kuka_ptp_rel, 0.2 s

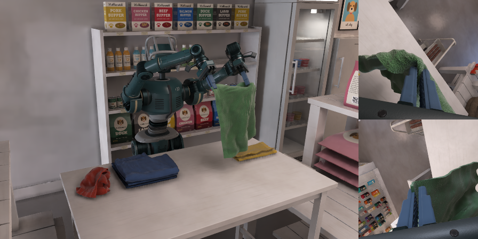R joints 133 0 -102 50 -80 78 -41, 602 20 1372, 68 7 -73, -73 0 -68, 4. L joints 132 33 -97 69 -87 84 -102, 600 223 1373, 66 1 -75, 51 -74 43, 6. Torso joints 432. Base. Camera 1867 -797 1723, -85 42 -33, 45 90 1

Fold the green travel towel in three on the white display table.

R: PTP_REL {A1 0.04, A2 0.06, A3 0.01, A4 0.11, A5 0.00, A6 0.00, A7 0.05}
R: GRIP(6.0)
L: PTP_REL {A1 0.03, A2 0.01, A3 0.01, A4 0.05, A5 0.00, A6 0.02, A7 0.04}
L: GRIP(6.8)
SET_base({forward -0.8, left 11.4, turn_left 0.00})
